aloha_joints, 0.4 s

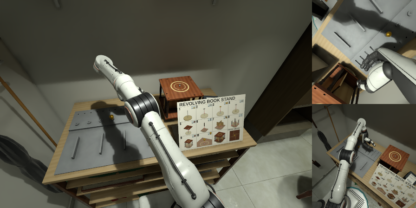R joints -23 56 40 -64 115 -112, 720 115 1013, 10 -90 -43, -9 43 -90, 46, tips 21 33 176, 34 100 178, 9 100 178, -14 57 94, -31 55 84. Torso joints 495. Base. Camera 24 142 1568, 72 -14 -67, -19 -98 0
[-0.410, 0.975, 0.696, -1.115, 2.013, -1.960, 0.33, 0.021, 0.033, 0.176, 0.034, 0.100, 0.178, 0.009, 0.100, 0.178, -0.014, 0.057, 0.094, -0.031, 0.055, 0.084, 0.495, 0.000, 0.000, 0.000]

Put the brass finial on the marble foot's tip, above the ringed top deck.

[-0.375, 0.939, 0.730, -0.591, 1.818, -1.952, 0.33, 0.021, 0.033, 0.176, 0.034, 0.100, 0.178, 0.009, 0.100, 0.178, -0.014, 0.057, 0.094, -0.030, 0.055, 0.084, 0.495, 0.000, 0.000, 0.000]
